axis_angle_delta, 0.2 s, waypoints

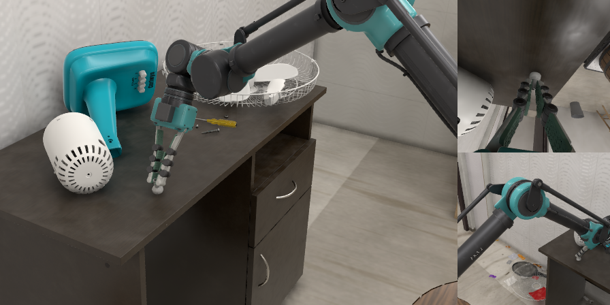R 965 -128 40, -1 49 -87, -100 0 1, 8. Camera 266 836 712, 43 -78 -46, -87 -49 3

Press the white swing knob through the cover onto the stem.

position: 0.0 0.5 -0.1; rotation: -1.00 -0.05 0.00 9.6; gripper: 0.6
